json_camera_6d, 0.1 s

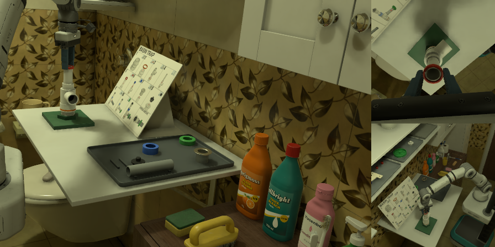R -425 -212 1498, -10 94 32, -16 31 -94, 39. Base. Camera 525, 9 -94 -31
{"arm": {"position": [-0.425, -0.212, 1.498], "rotation": [0.982, 0.144, -0.121, -0.160, 0.306, -0.939], "gripper": 0.039}, "base": [0.000, 0.000, 0.000]}

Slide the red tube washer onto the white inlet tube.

{"arm": {"position": [-0.425, -0.207, 1.499], "rotation": [0.982, 0.144, -0.120, -0.160, 0.307, -0.938], "gripper": 0.029}, "base": [0.000, 0.000, 0.000]}
